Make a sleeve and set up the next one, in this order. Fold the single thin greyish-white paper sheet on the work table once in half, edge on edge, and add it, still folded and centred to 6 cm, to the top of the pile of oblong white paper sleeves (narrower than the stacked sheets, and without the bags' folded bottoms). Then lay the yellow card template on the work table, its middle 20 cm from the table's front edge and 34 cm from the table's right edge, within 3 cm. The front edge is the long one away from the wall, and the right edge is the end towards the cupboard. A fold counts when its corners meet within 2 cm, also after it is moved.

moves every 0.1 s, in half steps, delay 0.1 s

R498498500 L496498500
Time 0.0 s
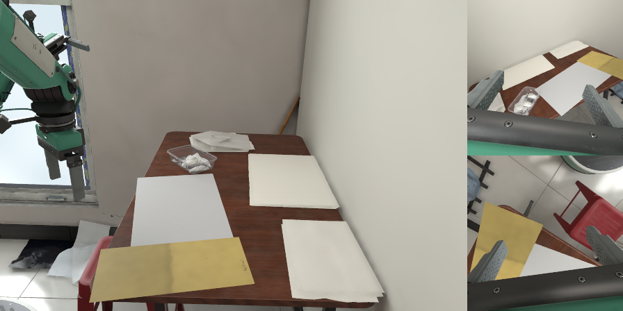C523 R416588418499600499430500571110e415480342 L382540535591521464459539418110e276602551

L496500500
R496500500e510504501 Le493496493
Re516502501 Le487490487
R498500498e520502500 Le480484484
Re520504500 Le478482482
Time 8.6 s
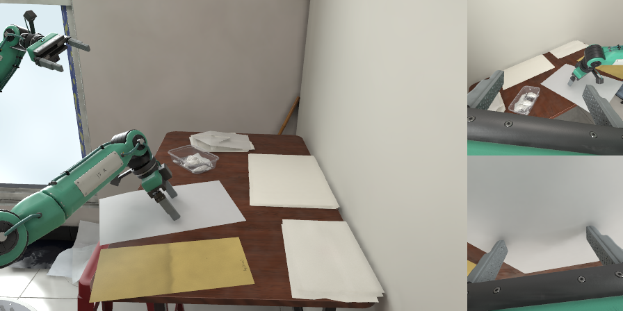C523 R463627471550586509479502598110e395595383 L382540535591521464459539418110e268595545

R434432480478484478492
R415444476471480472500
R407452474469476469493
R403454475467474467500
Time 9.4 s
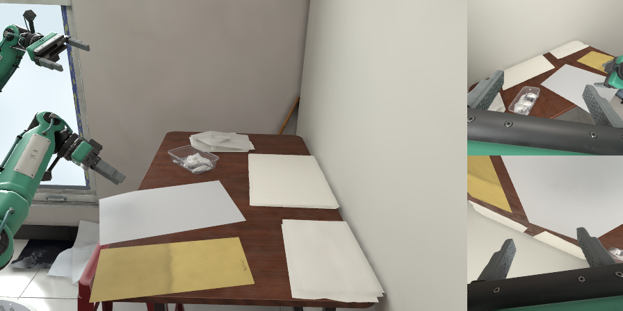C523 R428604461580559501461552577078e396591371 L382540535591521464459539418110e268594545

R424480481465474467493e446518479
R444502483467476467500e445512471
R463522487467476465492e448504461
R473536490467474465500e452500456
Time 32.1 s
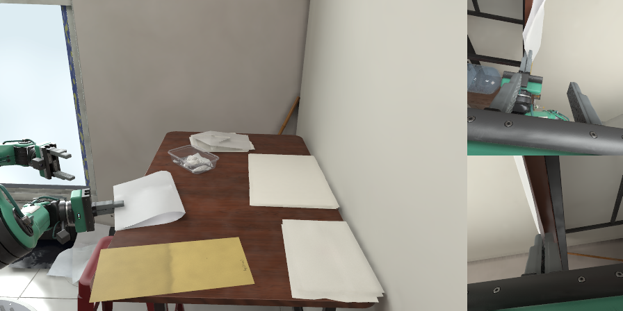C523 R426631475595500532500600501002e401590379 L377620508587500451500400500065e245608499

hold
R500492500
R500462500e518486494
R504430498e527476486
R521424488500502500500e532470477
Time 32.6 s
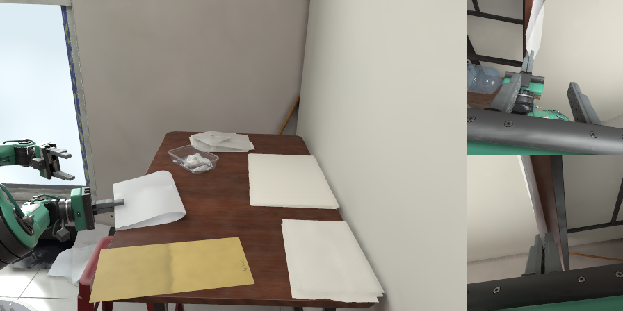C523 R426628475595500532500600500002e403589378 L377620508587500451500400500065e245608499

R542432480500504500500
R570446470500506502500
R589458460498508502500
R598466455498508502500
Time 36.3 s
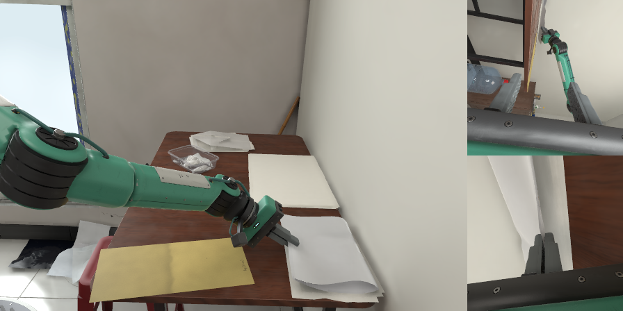C523 R540625425582557500443582501002e432551370 L377620508587500451500400500065e244608499

hold
R498498500500500500516
hold
R498496500
hold
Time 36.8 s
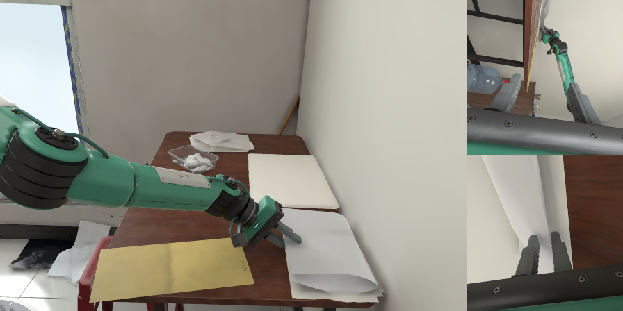C523 R540625425582557500443582501018e432551370 L377620508587500451500400500065e244608499

R488496499
R468496501
R454492500498498500500
R450484499496498502500
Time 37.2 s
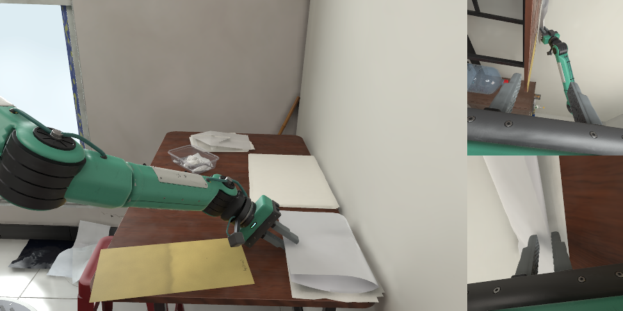C523 R537625425582557500443582501018e432551368 L377620508587500451500400500065e244608499

R450470499492496505514
R450454501489492509500
R446442499483488514514
R437442494477484516500
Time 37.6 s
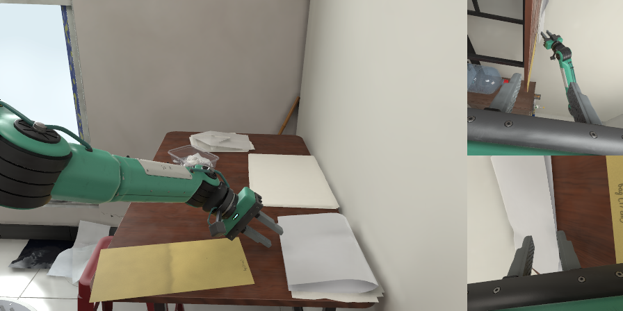C523 R526620425580560500440580494032e431545359 L377620508587500451500400500065e244608499

R427454489472480521514
R418468483468478525500
R412478480464476525513
R407486476462476528500
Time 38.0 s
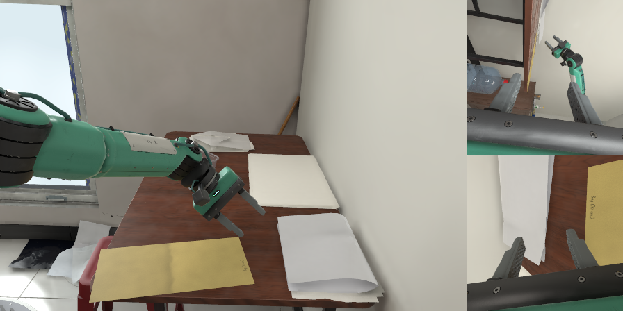C523 R511610423570571497431567471058e430532351 L377620508587500451500400500065e244608499

R407488474462476528513
R407486474464476527500
R407486474464476527513
R407486474462476528500
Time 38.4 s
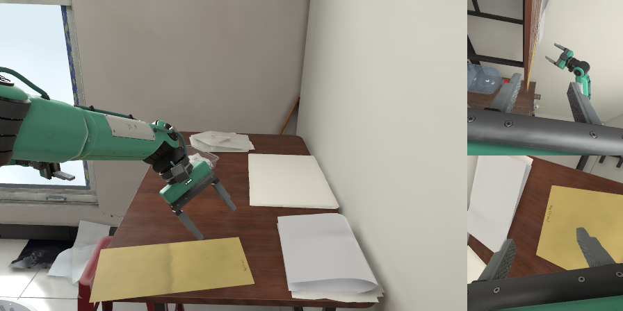C523 R492607417557582488429541443084e428525345 L377620508587500451500400500065e244608499

R407486474463476530513
R407486472463476530500
R428488478472480523500
R463494489
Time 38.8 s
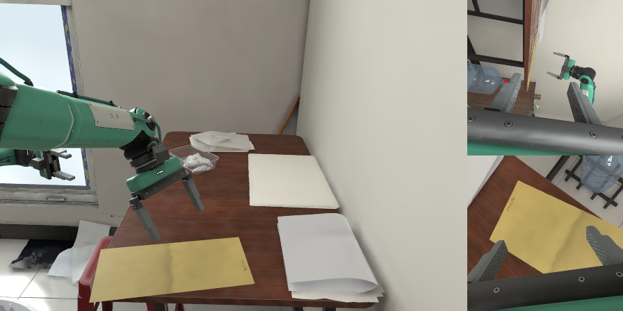C523 R472604411542587473436508424110e427521343 L377620508587500451500400500065e244608499

R490498497496498502500
hold
hold
hold
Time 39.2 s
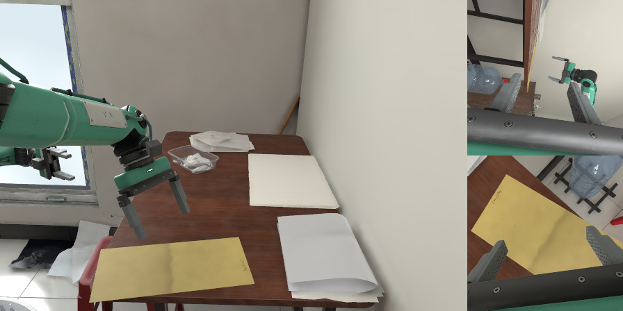C523 R468604410540587470439500421110e426521342 L377620508587500451500400500065e244608499

L508498523500486500500
L518498549500472500500
L521498558500468500500
L519498553500470498500
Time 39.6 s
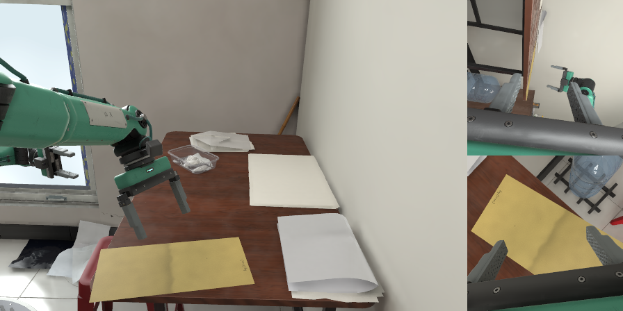C523 R468604410540587470439500421110e426521342 L379620513592501460500400500065e245608497

L509500533500480498500
hold
L498498502
hold
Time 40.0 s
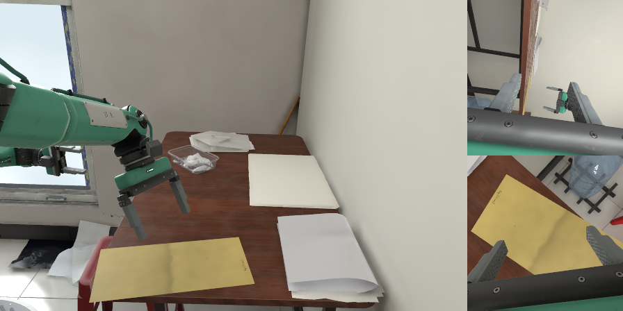C523 R468604410540587470439500421110e426521342 L382620521597500474500400500065e247608493

hold
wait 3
R496496500e502502502 Le500508500
Re502506500 Le498514500
Re500510498 L498496500e496518504
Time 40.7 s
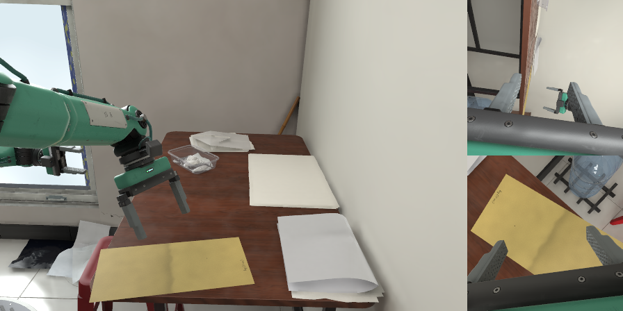C523 R468604410540587470439500421110e427521343 L382620521597500474500400500065e247609493

Re498512496 Le495518507
Re498516496 Le495522509
Re498518496 L498498500500500500500e495526509
R498496500e498520496 Le495530509
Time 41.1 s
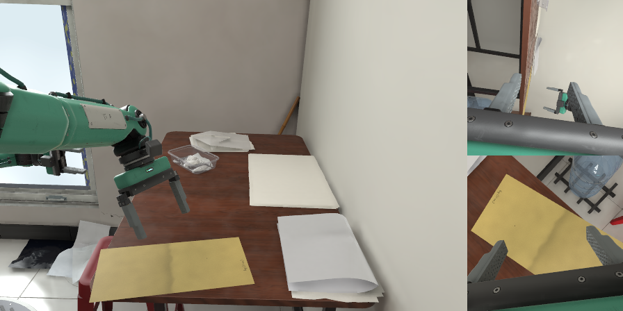C523 R468604410540587470439500421110e426523342 L382620521597500474500400500065e246613495

Re497522494 Le495532511
Re495526494 Le495536512
Re495528494 Le495538512
R498496498e495528494 Le495538514
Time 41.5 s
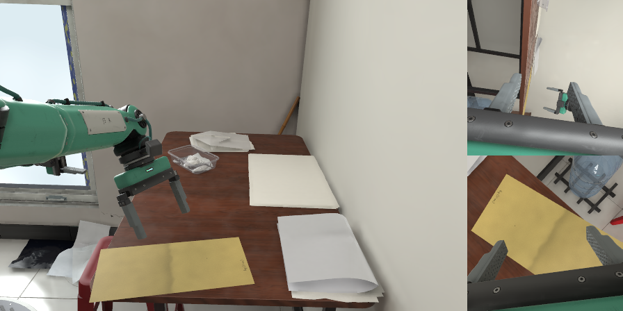C523 R468604410540587470439500421110e425528340 L382620521597500474500400500065e245620497

Re495528494 L496496500e497538514
Re498530496 Le499540512
Re498532496 Le501540514
Re498534496 Le501540514
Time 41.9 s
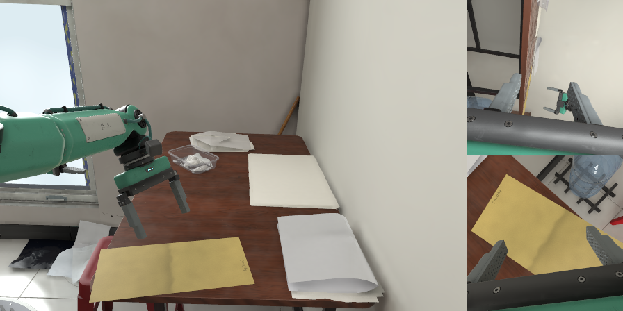C523 R468603410540587470439501421110e424534339 L382620521597500474500400500065e244628500

R496498500e498534496 Le503540512
Re498534496 Le505540510
Re498534498 L498498498500500500500e507540509
Re498534498 Le507540509
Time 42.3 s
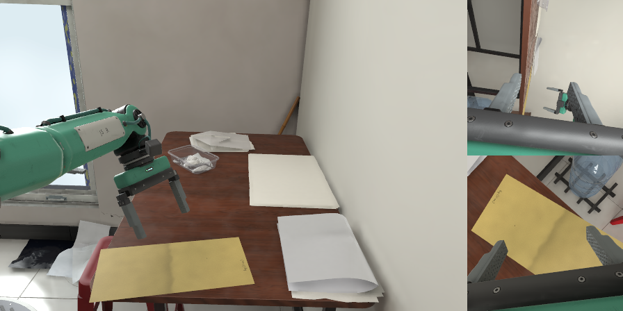C523 R468603410540587470439500421110e423541338 L382620521597500474500400500065e244637502

Re498534498 Le509540507
Re500534498 Le511540507
Re500536500 Le513540507
R496498498e500538500 L496500500e512542505
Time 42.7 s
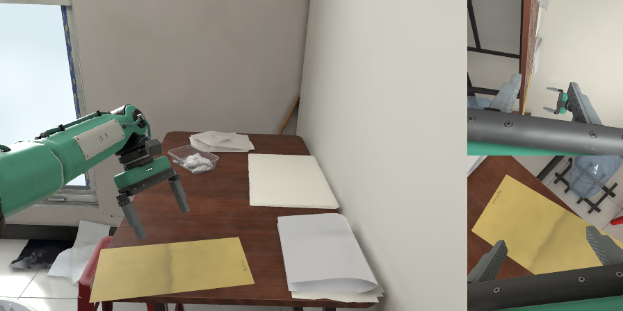C523 R468603410540587470439501421110e423548337 L382619521597500474500400500065e246646504

Re500540500 Le514544505
Re502542502 Le519544506
R498498500e502540502 Le519540506
Re502532504 Le514532505
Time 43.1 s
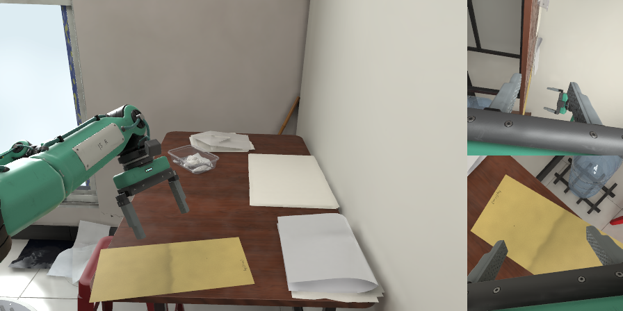C523 R468603410540587470439500421110e422556337 L382620521597500474500400500065e249655505

Re502526504 L498500500e512524503
Re502520504 Le510520503
Re502518502 Le508516503
hold
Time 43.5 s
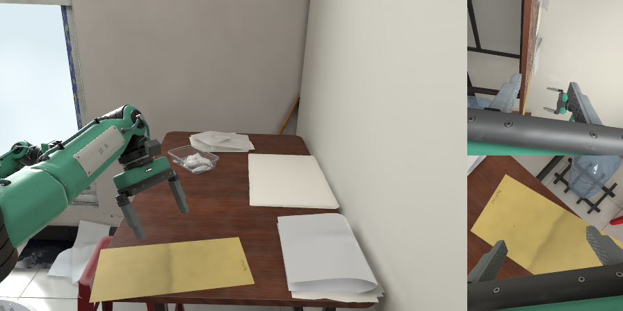C523 R468603410540587470439501421110e423562337 L382620521597500474500400500065e252661506

Re502510502 Le504508500
R498500500
hold
hold
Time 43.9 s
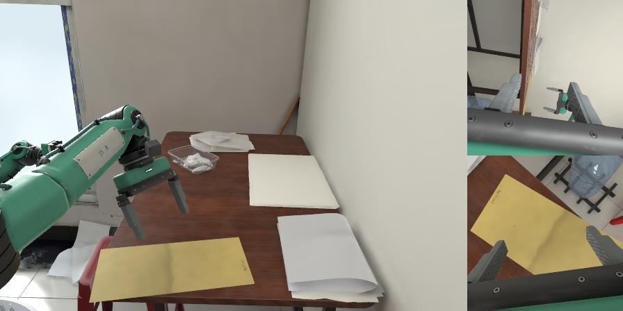C523 R468604410540587470439500421110e423564337 L382620521597500474500400500065e253663506

hold
R545500512497490494500
R595504525495480488500
R615508532495478484500
R615506530494478482500
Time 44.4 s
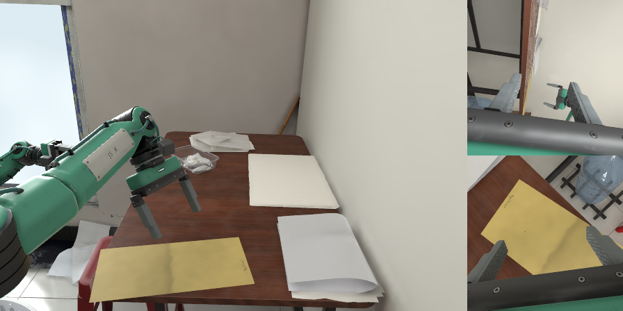C523 R478604413545585472445501417110e425567340 L382620521597500474500400500065e252663506

R613502530494476482500
R611502530495476484500
R613504532494476482500
R613504532494476482500
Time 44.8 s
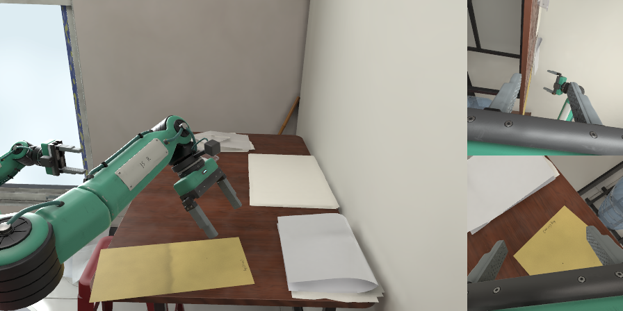C523 R503606419558578477460503408110e431576349 L382620521597500474500400500065e252663506

R613502532494474482500
R613502532496474482500
R613502532496476482500
R611504532494476482500
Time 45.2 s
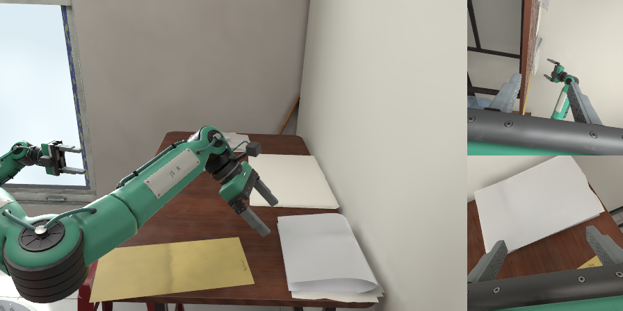C523 R528608426570570486478503403110e436582359 L382620521597500474500400500065e252663506

R609504532494478482500
R607504530497480484500
R599508525497484488500
R588514518497488492500
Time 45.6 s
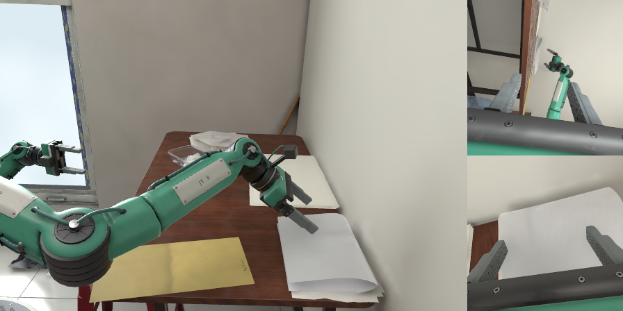C523 R552610433578562496494501400110e441587373 L382620521597500474500400500065e252663506

R580520515499494494500
R571522510
R541512506
R510500501
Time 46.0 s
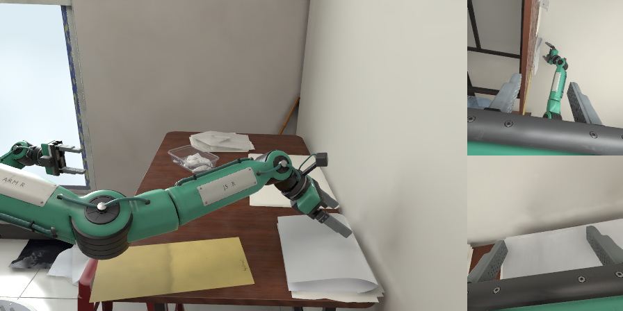C523 R570615437580559499499500400110e445588391 L382620521597500474500400500065e252663506

R498494498
hold
R502500502
R514516503
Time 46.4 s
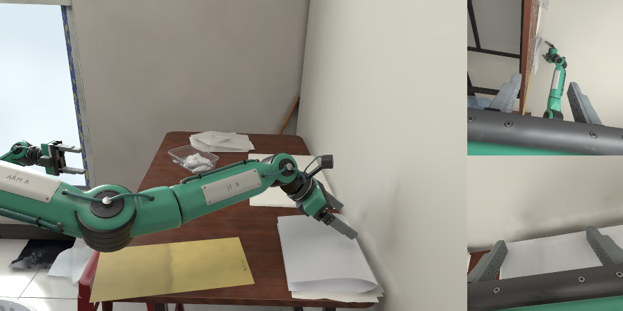C523 R572615437581559499499500400110e445587393 L382620521597500474500400500065e252663506

R529534505
R527542508
R514540505
R504532500
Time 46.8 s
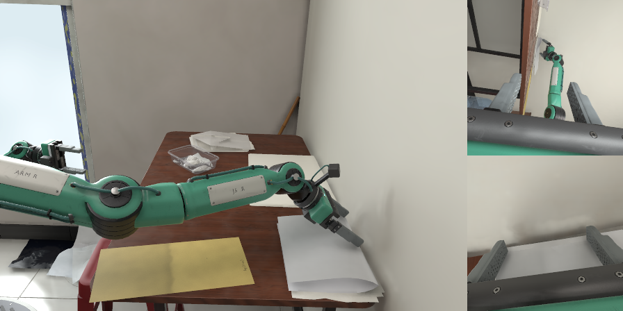C523 R577622438581559500499500400110e446587403 L382620521597500474500400500065e252663506

R500526498
R500520500
R500518500
hold
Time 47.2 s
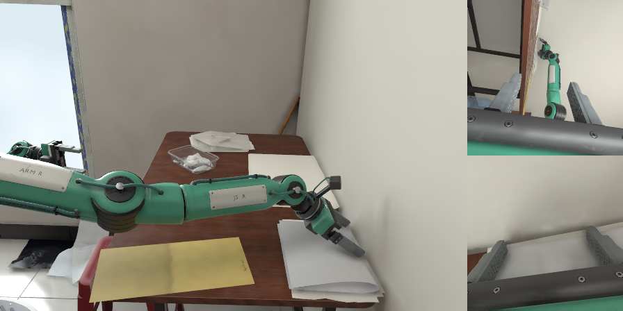C523 R579629438581559499499500400110e446587408 L382620521597500474500400500065e252663506

R496508498
hold
hold
hold
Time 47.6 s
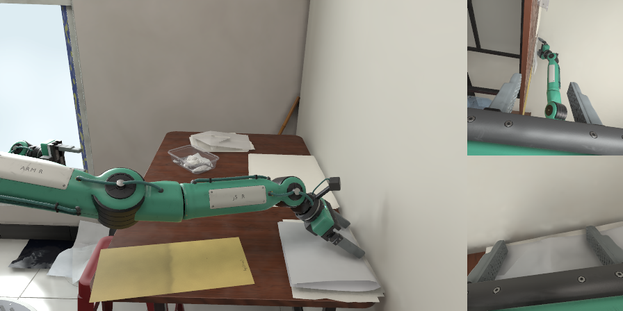C523 R579629438581558499499499400110e446587410 L382620521597500474500400500065e252663506

hold
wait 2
R494486499
R492464497
R491448489
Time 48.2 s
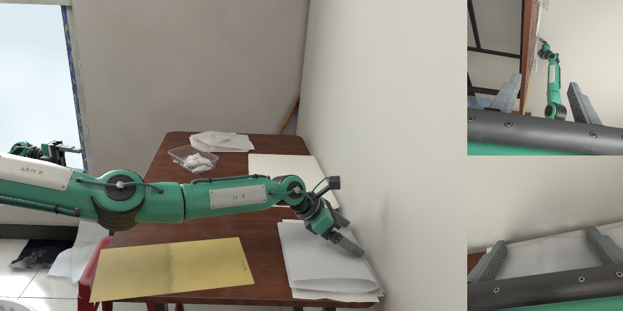C523 R578628438581559499499499400110e446587409 L382620521597500474500400500065e252663506

R488444481
R486456455
R487470429
R494486414
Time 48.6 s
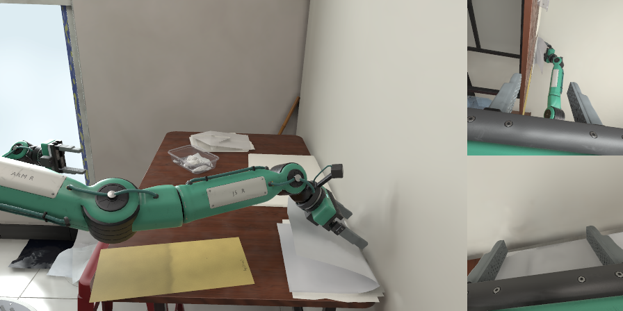C523 R577618431581559499499500400110e446587398 L382620521597500474500400500065e252663506

R498498418
R502510430
R503520444
R503530468
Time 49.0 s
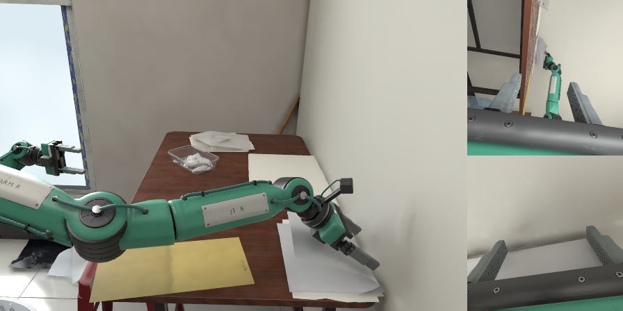C523 R577619414581559500499500400110e444587385 L382620521597500474500400500065e252663506

R503536488
R502530500
R500524500
R500520498
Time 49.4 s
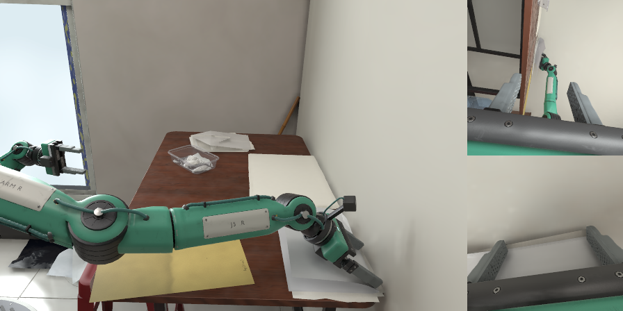C523 R578627411581559500499500400110e444589386 L382620521597500474500400500065e252663506

R500516500
R498508502
hold
hold
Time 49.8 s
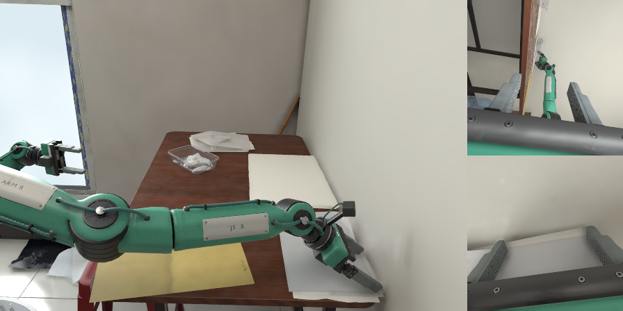C523 R579629411581558499499500400110e444590388 L382620521597500474500400500065e252663506

hold
hold
hold
R494484501
R488462501
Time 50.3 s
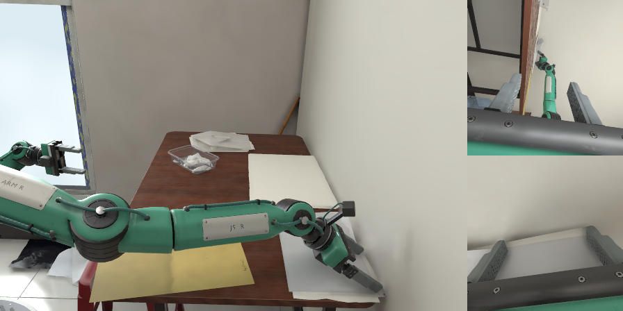C523 R579629411581558499499499400110e444590388 L382620521597500474500400500065e252663506

R478444500502500502500e496482458
R462440499500500504500
R442444499501500508500
R426448501501498510500
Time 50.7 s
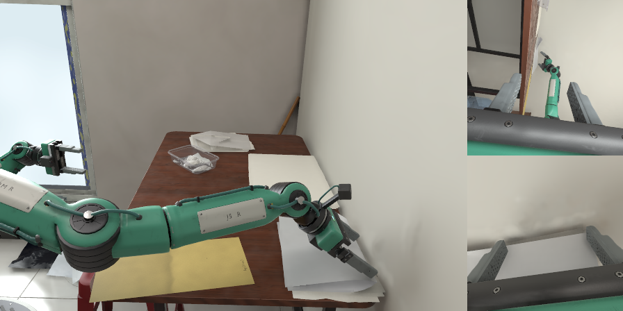C523 R573619411580561499499500400110e443587379 L382620521597500474500400500065e252663506

R420448501501498512500
R422450501499500512500
R450468503
hold
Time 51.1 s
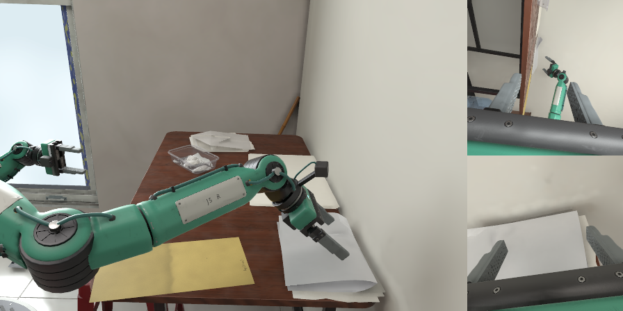C523 R557609411575566499499500400110e438582363 L382620521597500474500400500065e252663506

hold
R498498500
R499496506502498500470
R509500537501496494500
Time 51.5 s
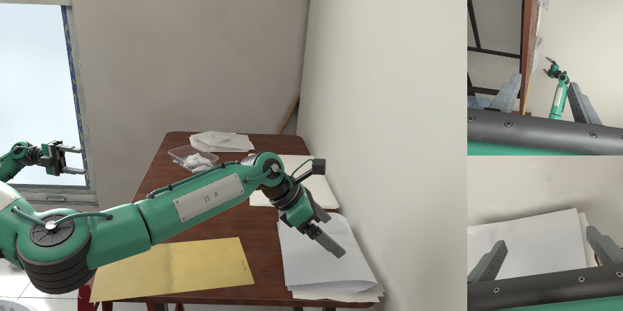C523 R557609411574567499499500400108e437582362 L382620521597500474500400500065e252663506

R521504572501492488460
R526508590501490486470
R528504590501490484461
R526504588501490484500
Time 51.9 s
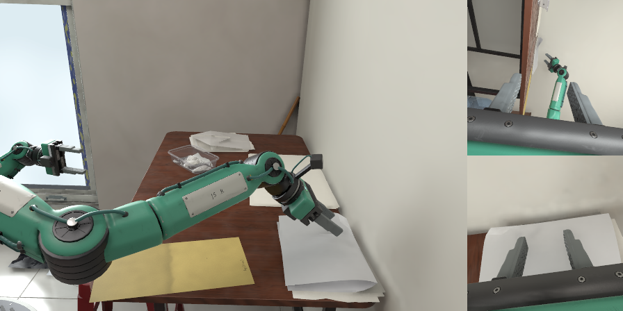C523 R562610427579561505505501400039e440585370 L382620521597500474500400500065e252663506

R526504586501490486479
R527508580501492488500
R528512570501494490500
R530516560
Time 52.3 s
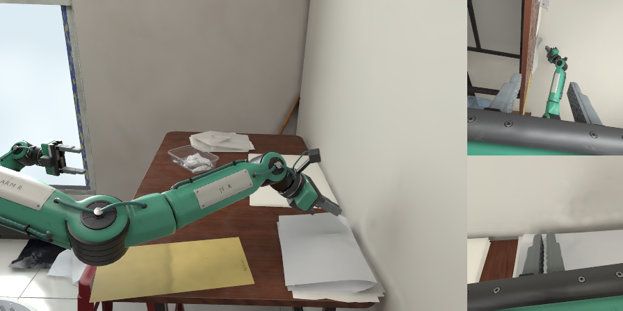C523 R568613445584553510512500401005e444589386 L382620521597500474500400500065e252663506

R528516548
R515508529
hold
hold
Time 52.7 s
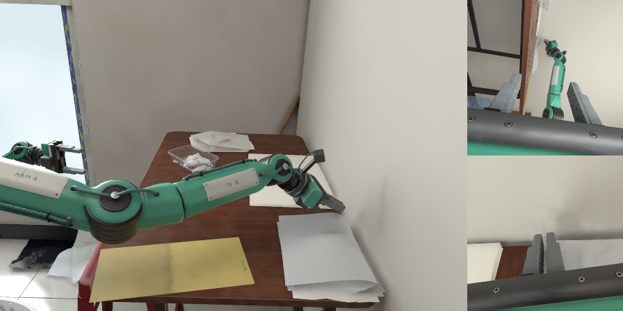C523 R573616453585552511513500401005e445589401 L382620521597500474500400500065e252663506

hold
R508516503
R519536506
R517542507
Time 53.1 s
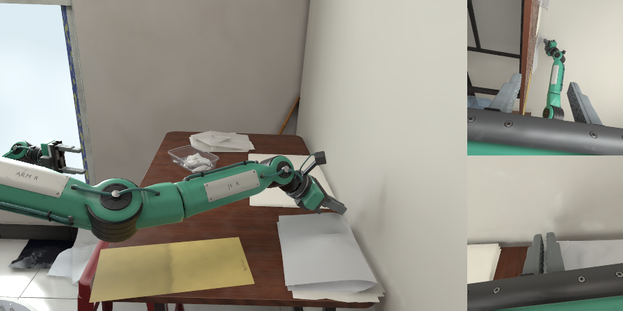C523 R575618453585552511513500401005e445589402 L382620521597500474500400500065e252663506

R508538503
R502530500
R500524500
R498520500
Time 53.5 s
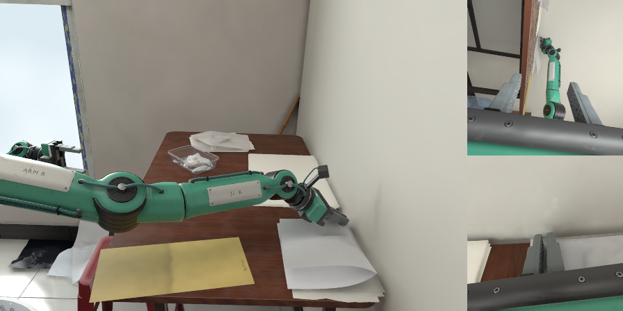C523 R577627454585552511513500401005e445590411 L382620521597500474500400500065e252663506

R498516500
R498508498
R496508498
hold
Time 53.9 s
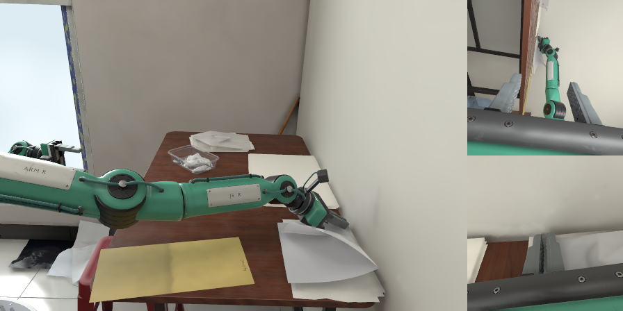C523 R578629454585551511513500401005e445590414 L382620521597500474500400500065e252663506

hold
hold
hold
hold
